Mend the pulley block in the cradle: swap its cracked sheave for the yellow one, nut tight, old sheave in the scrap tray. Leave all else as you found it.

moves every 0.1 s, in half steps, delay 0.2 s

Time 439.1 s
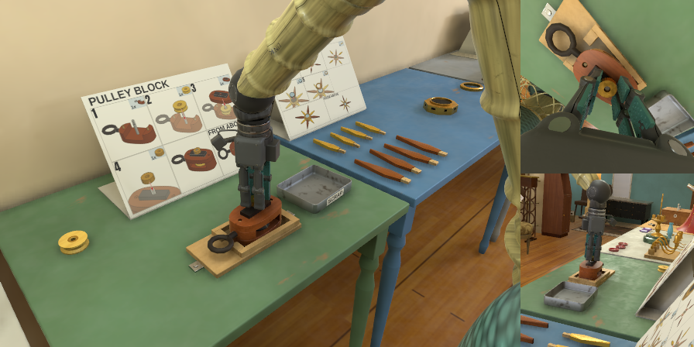C530 R496618429500600500513500599028e552489351

R500498500498396502500e502500502
R500498500498396502500e500500500
R500500500500396500500e500500500
R500500500500394500500e500500502
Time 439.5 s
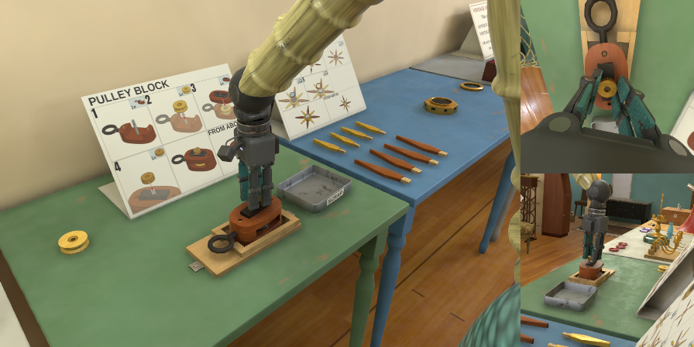C530 R496618429500600500439500579028e554488352

R500498500498394500500e500500500
R500498500498396500500e498500498
R500498500500394500500e500500500
R500498500500394500500e500500500
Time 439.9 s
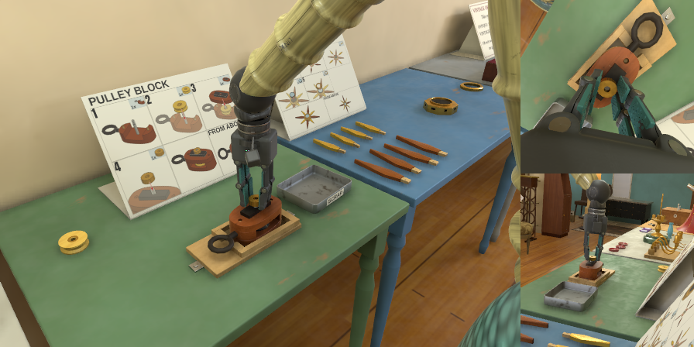C530 R496618429500600500403500523028e554488352

R500498500498396500500e500500500
R500498500500396500500e498500500
R500498500500396500500e500500500
R500498500498394500500e500500500
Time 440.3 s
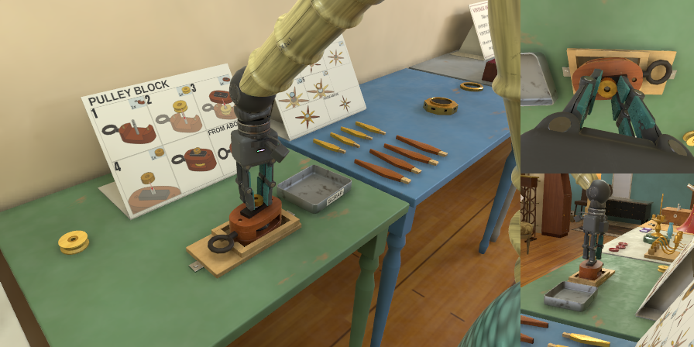C530 R496617429500600500415500447028e554488352

R500498500500394500500e500502500
R500498500500394500500e500500500
R500498500498396500500e500500502
R500498500498396500500e500500500
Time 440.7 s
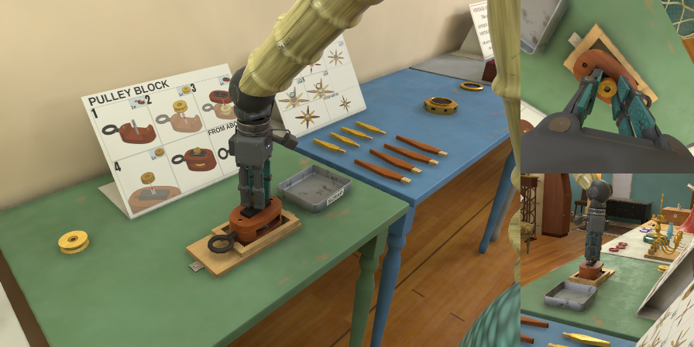C530 R496617429500600500478500402028e554488352

R500498500498394500500e500500502
R500498500498394500500e500500502
R500498500498396500500e502500502
R500496500498398500500e502500500
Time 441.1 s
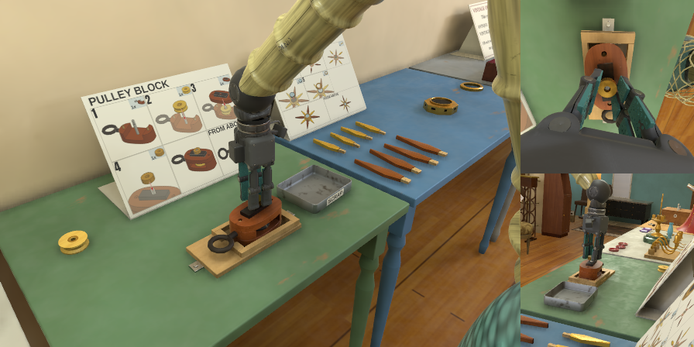C530 R496617429500600500561500421028e554488352

R500490498500410500500e502498494
R500482498500432500500e504496490
R500480498500458500500e503498486
R500484500500480500500e495502482
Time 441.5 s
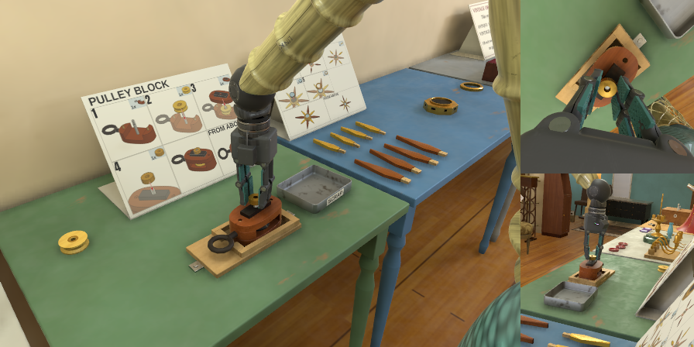C530 R496616429500600500598500479028e554488351

R498488500e491502482
R498494500e494502490
R500498500
hold
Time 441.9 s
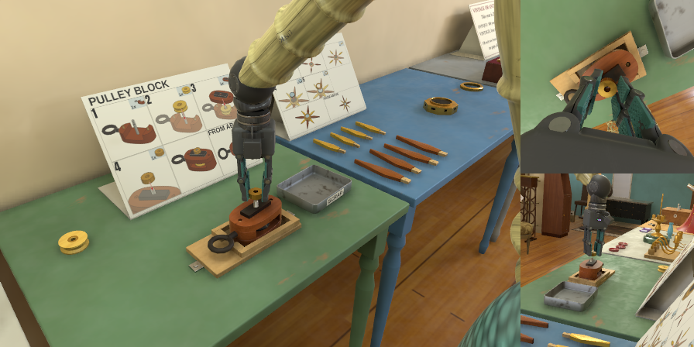C530 R496613429500600500600500493028e554488348

hold
B500500503
B500500516
B500500534
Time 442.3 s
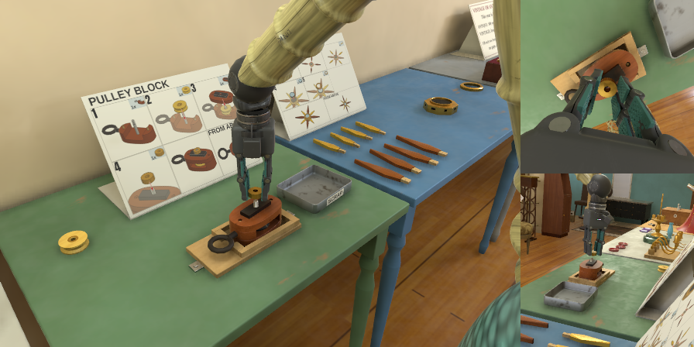C530 R496613429500600500600500493028e553488348

R496500496 B500500547
B500500552
B500500547
B500500532
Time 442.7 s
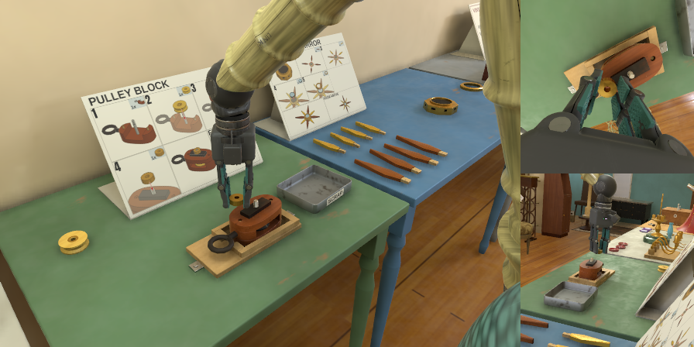C530 R481613418500600500600500503028e545488343

hold
R504498504
hold
hold
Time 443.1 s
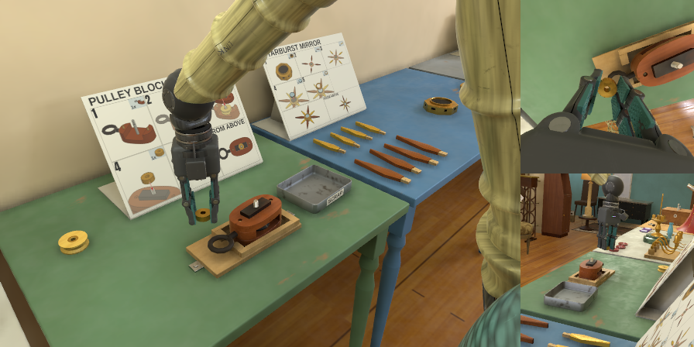C530 R471613410501600500599499511028e542488341

hold
R485514519500514500500e457520484
R470528539500532500500e421536484
R452544554500554500500e404548500
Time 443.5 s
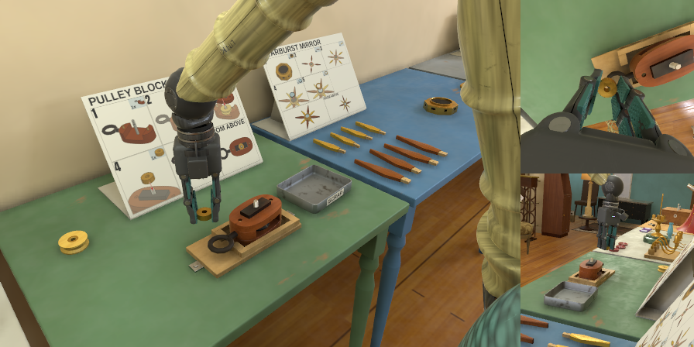C530 R471613411500600500600500510028e539490340

R449550562502574500500e409550526
R449556566502584500500e416552542
R449558566502584502500e422552544
R454558556504570502500e429552533
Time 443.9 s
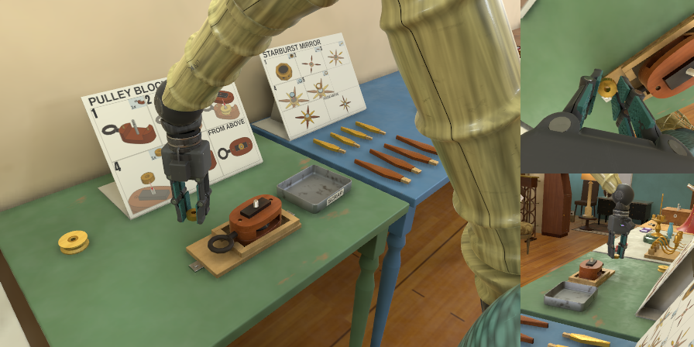C530 R462622423501600499594499465028e519501345

R466552544504552502500e439550525
R479542525502530502500
R492532510
R500514502
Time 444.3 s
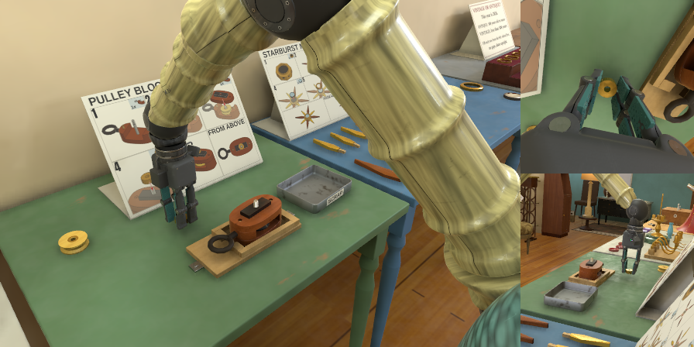C530 R453635434500600500569500427028e507511351

R502504498
hold
hold
R500502498500500500540
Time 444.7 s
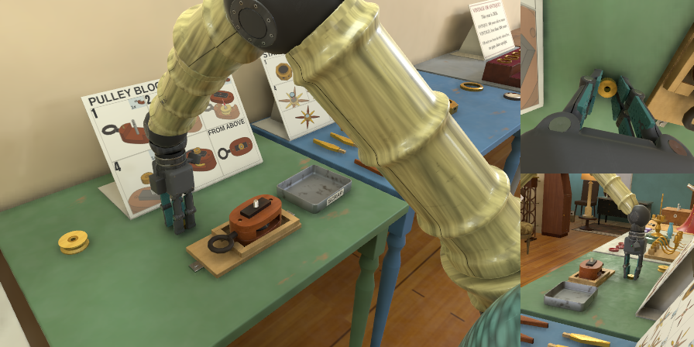C530 R452637435500600500567500426028e506511352

R500500498500500500540
R500500498500500500540
R500498500500500500540
R502498502500500500520
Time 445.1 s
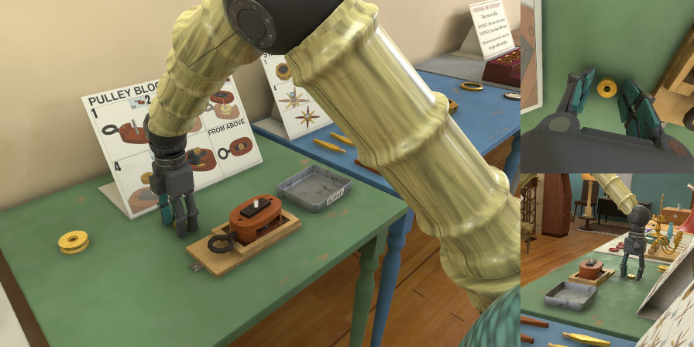C530 R452638434500600500567500426072e506511352

hold
R500500500
hold
hold
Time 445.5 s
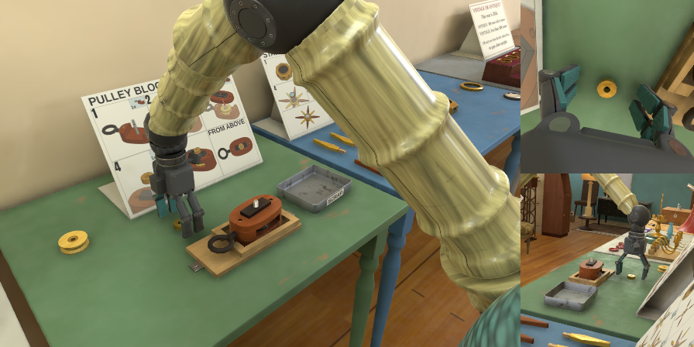C530 R453638435500600500567500426092e506511352

R500498500
R502482500
R504458498
R520436495500498500500e540466490
R544424494500496500500e560452489
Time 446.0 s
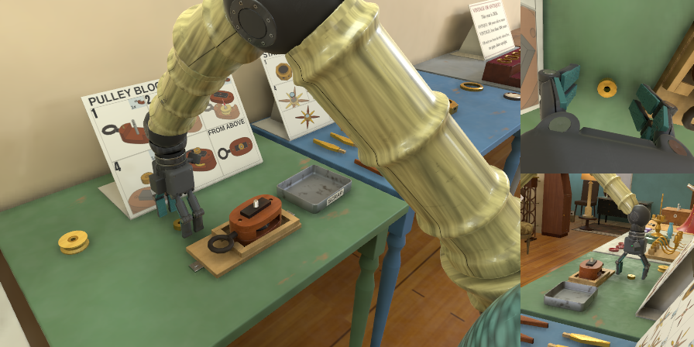C530 R453635435500600500567500426092e507510351

R566426493500494500500e567448481
R582438488500492498500e569452475
R591454486498492498500e569456477
R600468487498494498500e569460479
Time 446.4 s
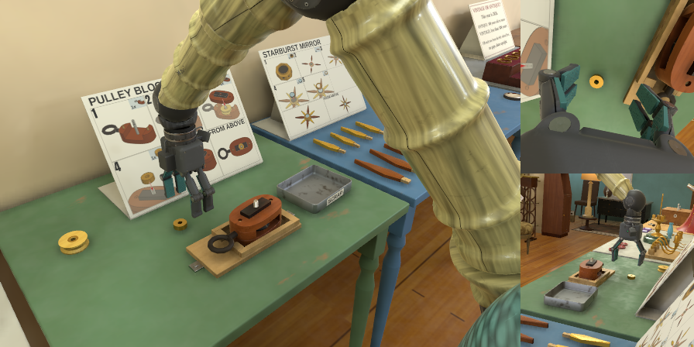C530 R463620433499600501570501428092e521499346

R604486487500494500500e553470474
R606504487500494498500e539480472
R588528488500494498500e507498474
R562552493e486508493
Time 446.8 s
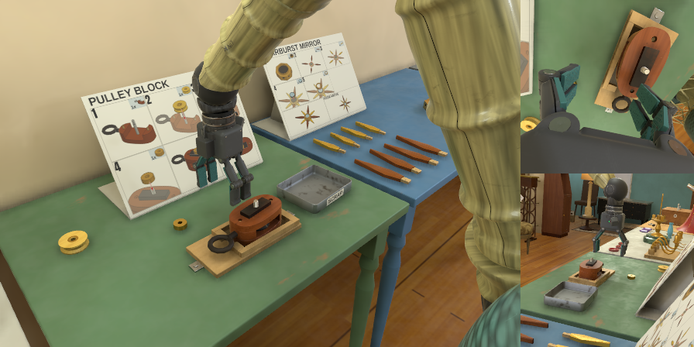C530 R485615430499600501573501432092e534492341

R534558496500498498500e480510511
R514544499
R504528500
hold
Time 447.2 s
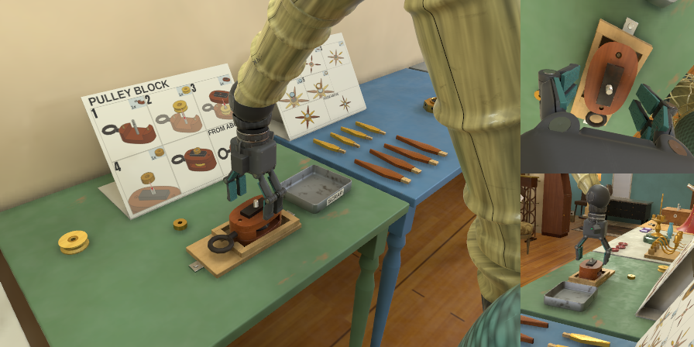C530 R496625429500600500575501434092e532493342

hold
hold
hold
R498500498500500500460
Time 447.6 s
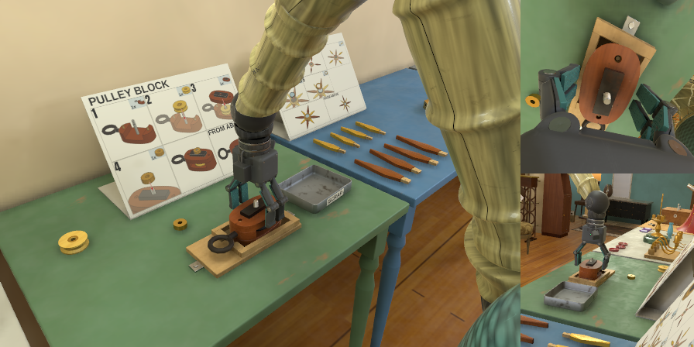C530 R496627429500600500575500434092e531494343

R500500498500500500460
R500500498500500500460
R500500500500500500460
R500500500500500500490
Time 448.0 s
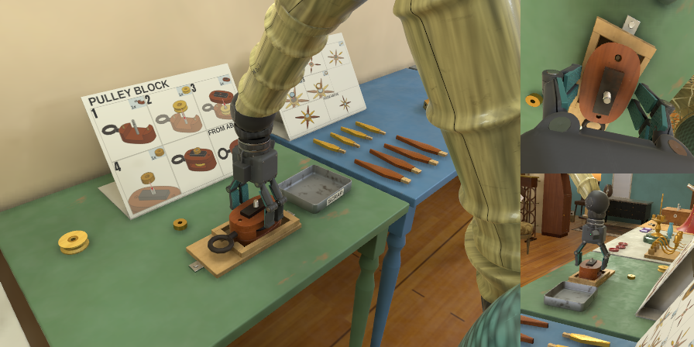C530 R496627429500600500575500434079e531494342

R500500500500500500490
R500486500500500500490
R500462500
R500436502
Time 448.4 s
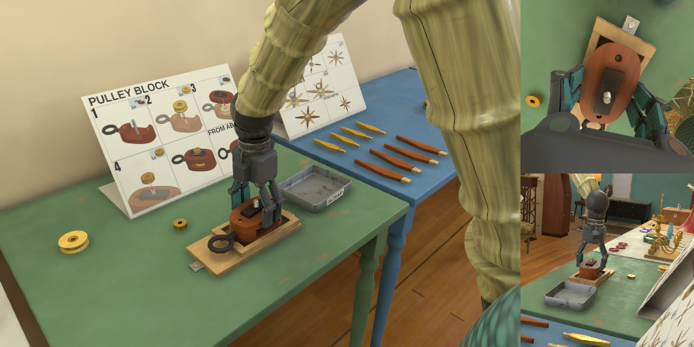C530 R496626429500600500575500434077e531494342

R498420502e531486473
R485428515500502500500e528486495
R468450536500504500500
R452484552498506500500
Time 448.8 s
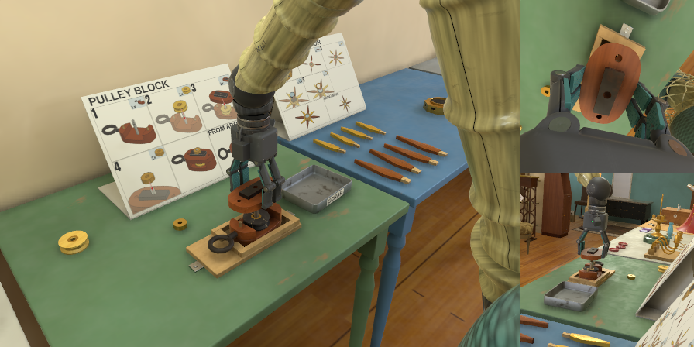C530 R495611430500600501574501433077e537491337

R443518561500506500500
R441544563502506500500e429540557
R447560558502508500500e426546555
R454572550502508500500e437546559
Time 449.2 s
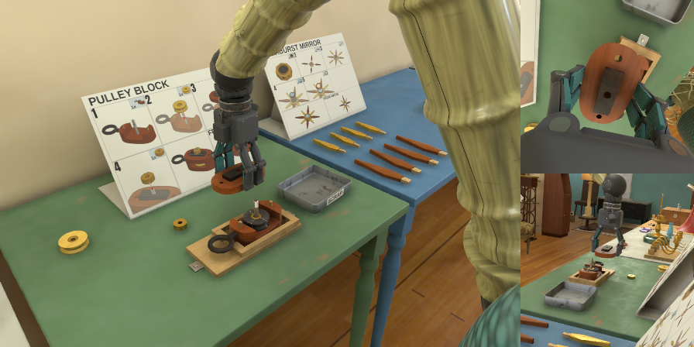C530 R484613443500600500571499430077e526496348

R462580542502508502500e447544558
R473580529e456538550
R485572515502502502500
R494556502
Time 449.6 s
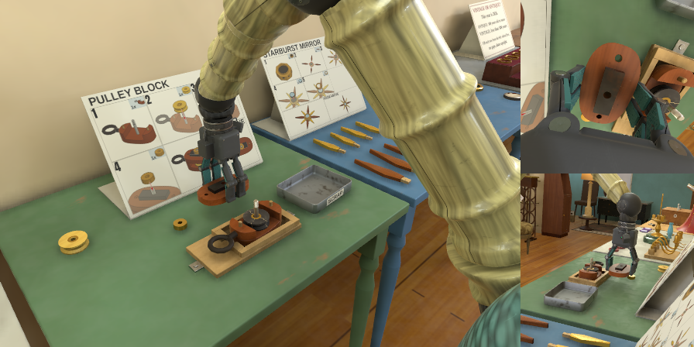C530 R475630452501600500567499426077e514506361

R500538498
R500522498
hold
hold
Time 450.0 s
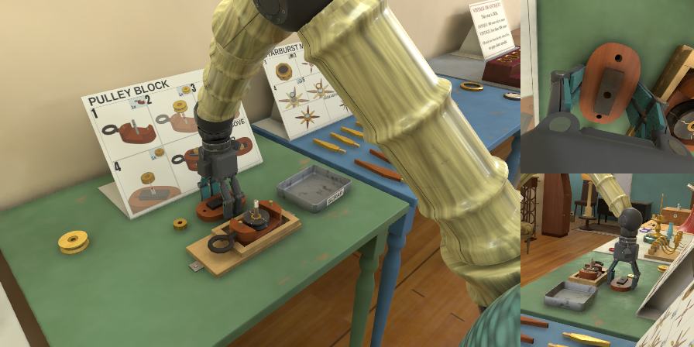C530 R475639453500600500567500426077e511509365

R500504498500500500510
R500504498500500500507
hold
hold
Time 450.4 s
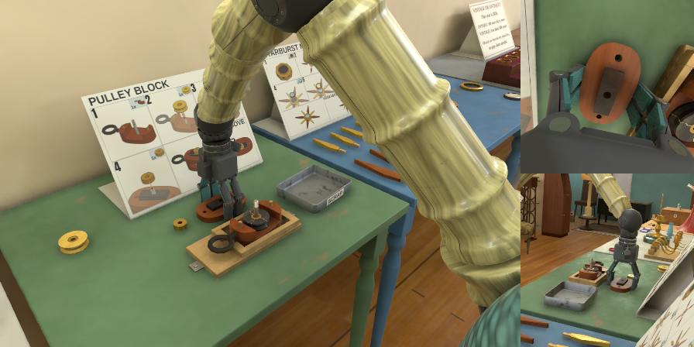C530 R474640453500600500567500426088e511509365

R502494500
R502472500
R504444498
R510420490500498500500
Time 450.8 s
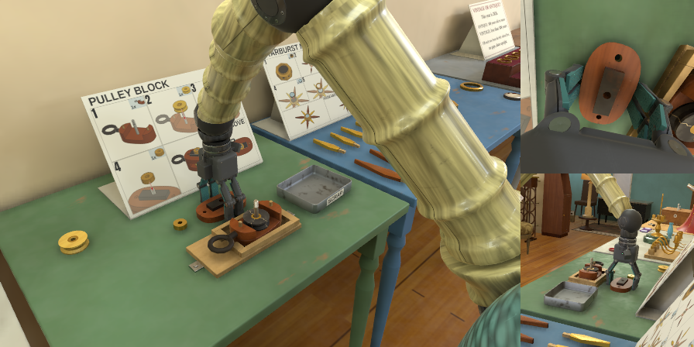C530 R475638453500600500567500426084e511508364

R519408477500494500500
R532414462500492500500
R546426450498492500500
R557452437498492500500
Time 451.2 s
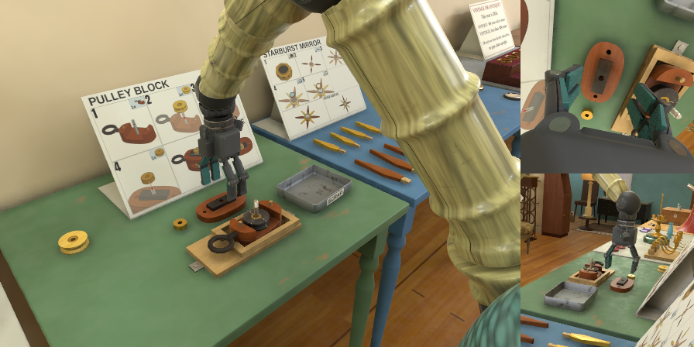C530 R479620448500600501570501429084e520501353

R565480429498492498500
R563516429500492498500
R553548440500494498500
R532570464498496498500e504496508
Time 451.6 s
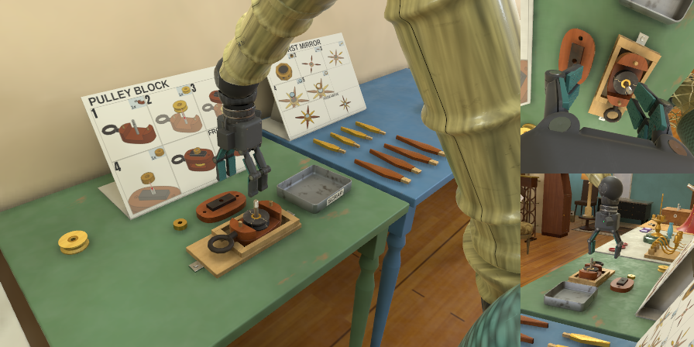C530 R492615434499600501574501433084e531494340

R515574485
R504560496
R500538498500500500500
R500516498
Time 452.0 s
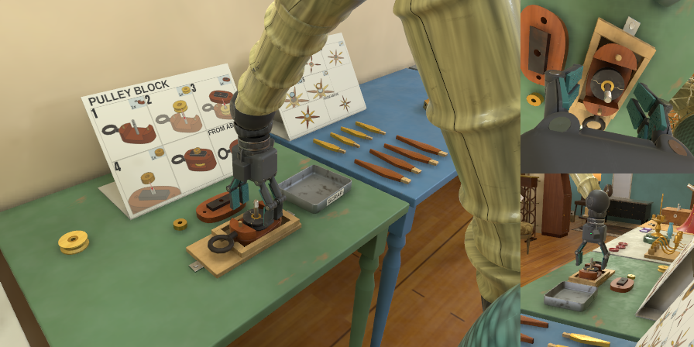C530 R496628429500600500575500434084e531494342

hold
hold
hold
R500500500500500500460
R500500500500500500460
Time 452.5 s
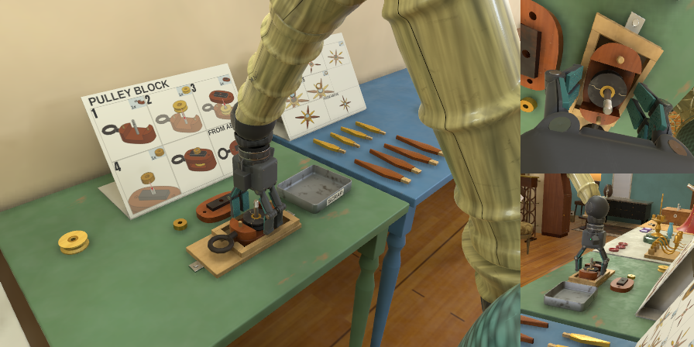C530 R496632429500600500575500434084e529495345

R500500500500500500460
R500500498500500500460
R500500498500500500490
R500500498500500500490
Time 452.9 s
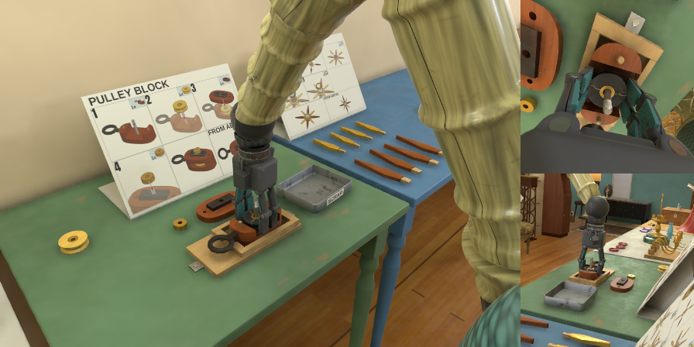C530 R496632429500600500575500434055e529495345

R500484498500500500490
R500456498
R500428500
R500412500
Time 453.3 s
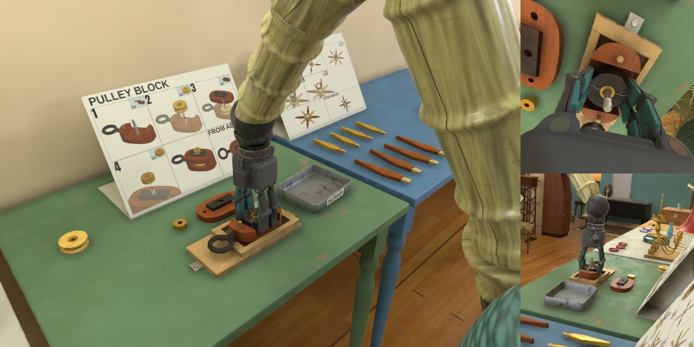C530 R496628429500600500575500434055e530494343

R508410510
R523416527
R542444552e515492511
R557484571e473512525
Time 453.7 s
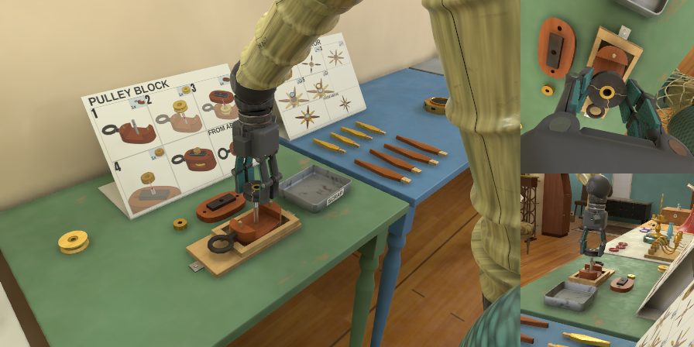C530 R498609431500600500575500434055e537491336

R564520581e450522542
R566540581e444528555
R568550577e457524570
R565560575e457528576
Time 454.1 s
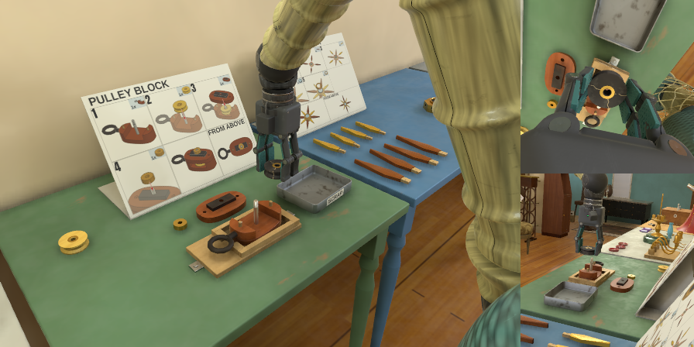C530 R512610447500600499575500434055e531494345

R563566573e468526586
R561570571e488520597
R555570564
R544568550
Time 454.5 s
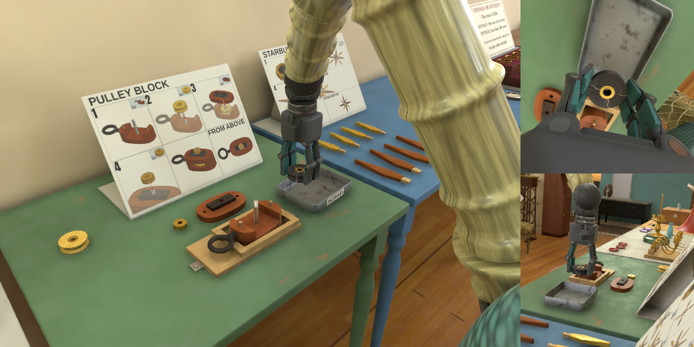C530 R525624463500600499575499434055e526499365

R528560533
R513544515
R504526502
R500512498
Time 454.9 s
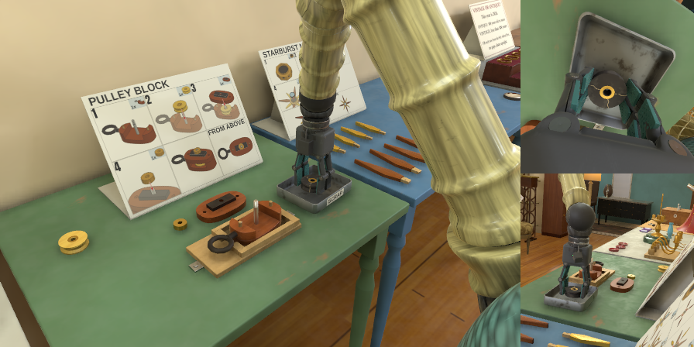C530 R532636471500600499575500434055e527502379

hold
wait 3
R498500498
hold
R498500498
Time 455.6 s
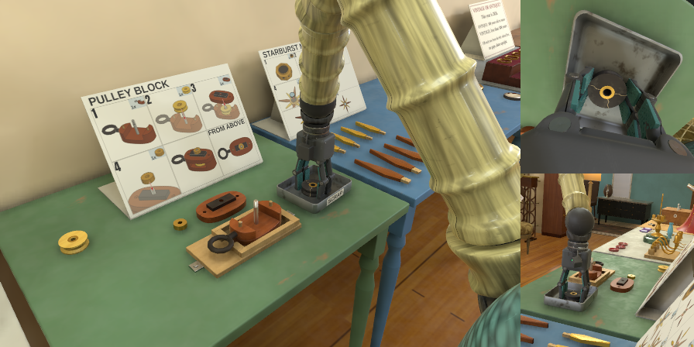C530 R532638471500600500575500434055e526502380

hold
hold
R500500500500500500515
hold
hold
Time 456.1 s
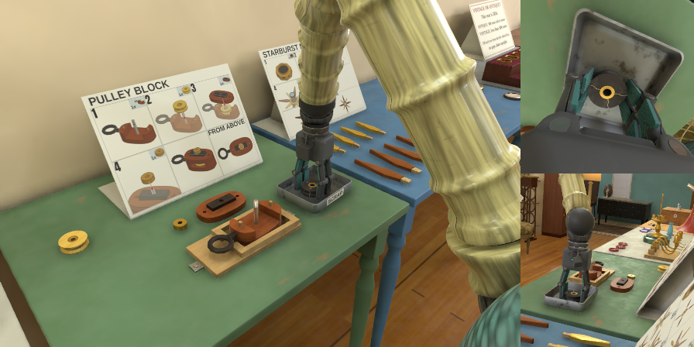C530 R532638471500600500575500434057e526502380

hold
R498484498
R500458498
R482442491
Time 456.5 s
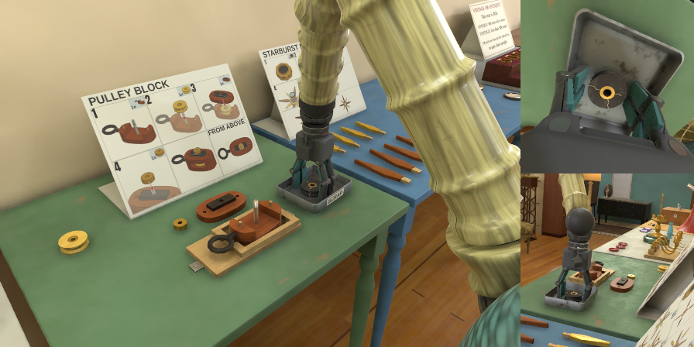C530 R531637471500600500575500434070e526502379

R451442478
R423452469
R406466462
R402478460
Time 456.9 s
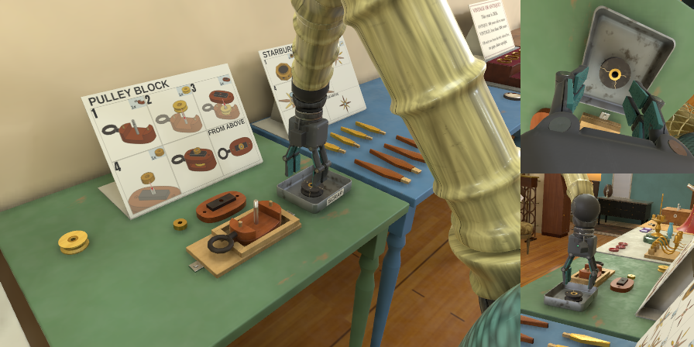C530 R525626468500600500575500434070e525500371

R400486458
R398490459
R398494459
R398496459e483510469
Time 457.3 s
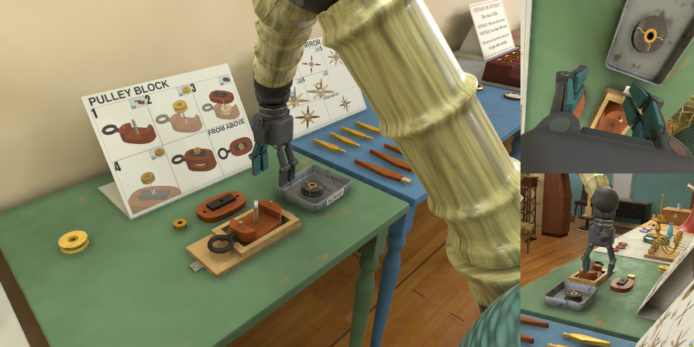C530 R501621458501600500575500434070e515504355

R398498459e501498484
R400498460e506496492
R400500460e508496502
R398500459e498500500
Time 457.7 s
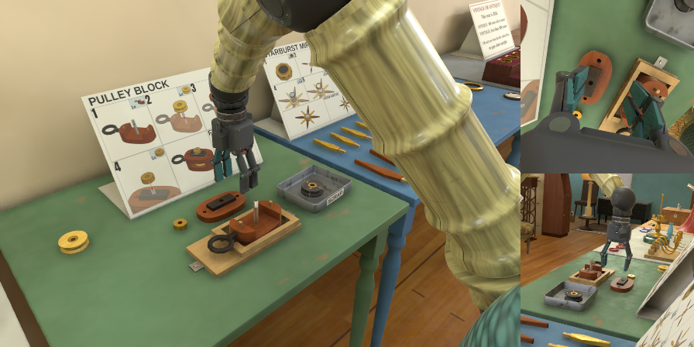C530 R482621451501600500575499434070e512506351

R398500459e492504500
R400504458e490508506
R402506462500500502500e486512507
R402506462e482516509
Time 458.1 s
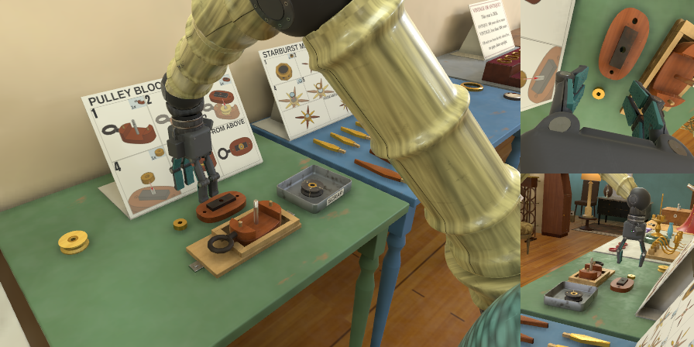C530 R457621441501600500575499434070e510507350

R398506461e476520507
R400506458e472524507
R400508460e466530500
R400510460e466534506
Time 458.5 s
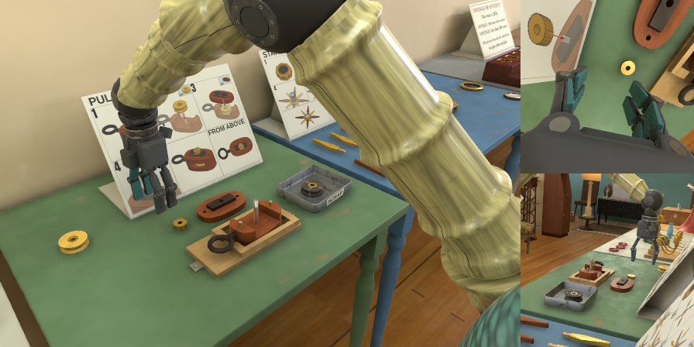C530 R435622433501600500575499434070e505512351

R400512458e464538506
R402512460e460542502
R402514460
R416518468
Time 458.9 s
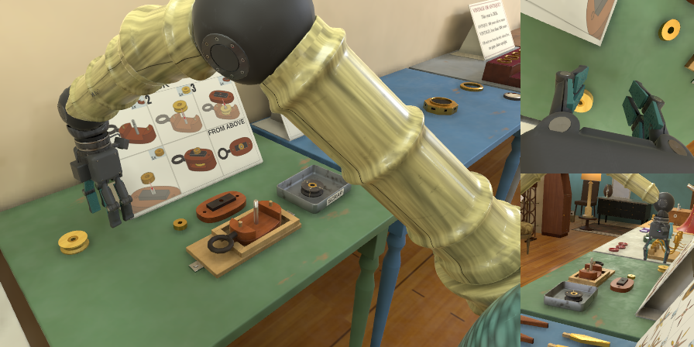C530 R413624424501600500575499434070e496521351

R445522478
R469518487
R486508493
hold
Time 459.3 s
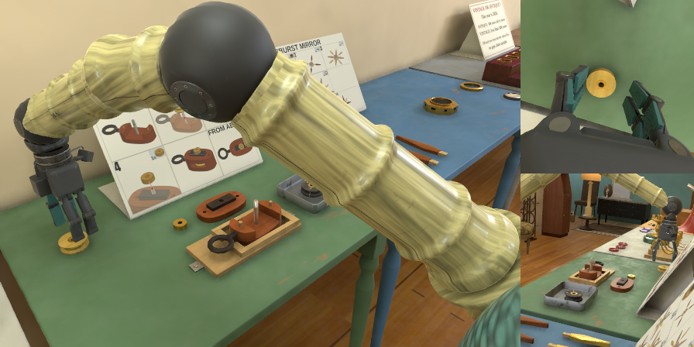C530 R400629419501600500575499434070e489529351

hold
hold
hold
R502500502
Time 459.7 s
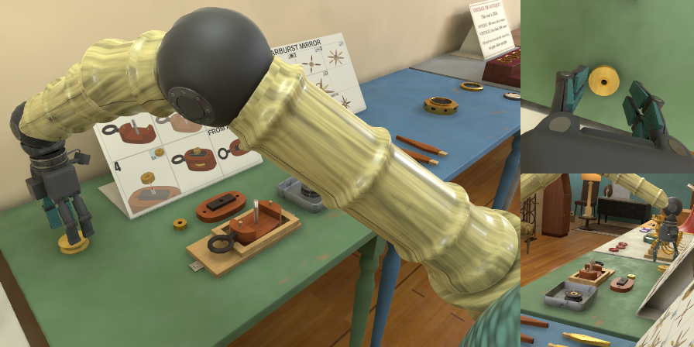C530 R399629419500600500575500434070e489529351

R504500502
hold
hold
R500498500
hold
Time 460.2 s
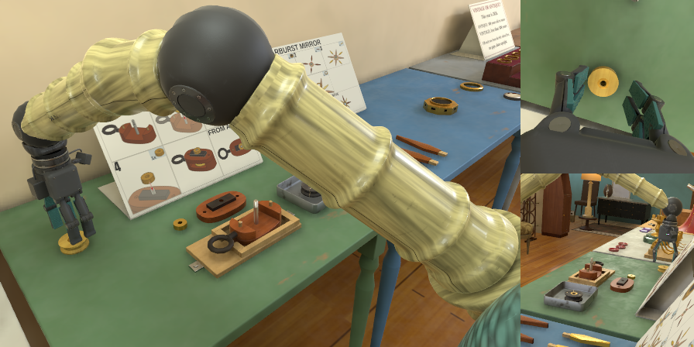C530 R400629419500600500575500434070e489529351

R500502500
R494514500
R488528501
R490534500
R498532500
R502528500
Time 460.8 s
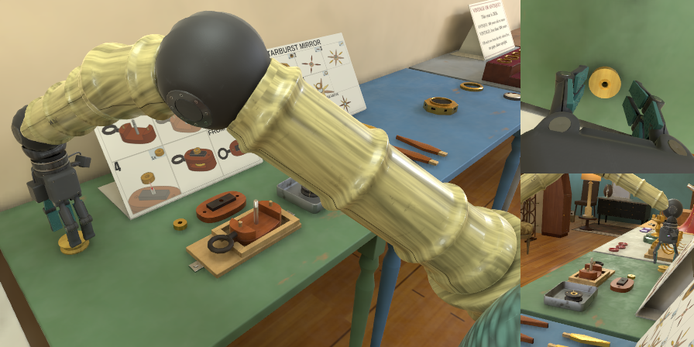C530 R398633419500600500575500434070e487532352

R500522500
R498512498
hold
hold
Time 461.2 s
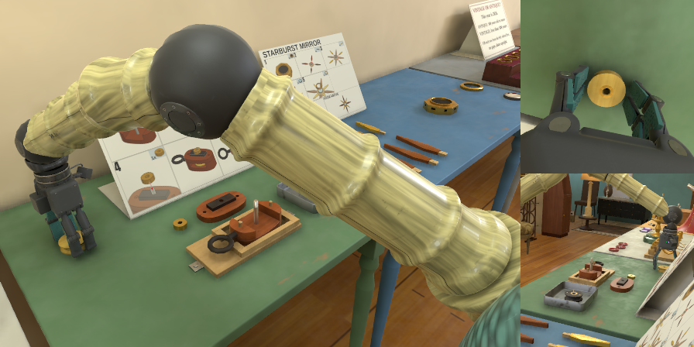C530 R398638419500600500575500434070e486534353

hold
R502500502
hold
R500500500500500500460
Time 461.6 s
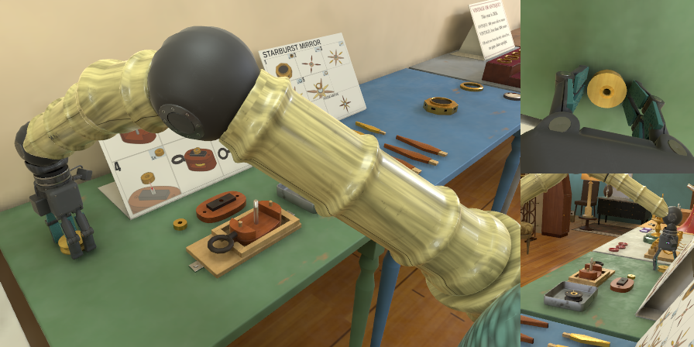C530 R398639419500600500575500434070e486534353

R500500500500500500460
R500500500500500500460
R500500500500500500490
R508488500500500500490
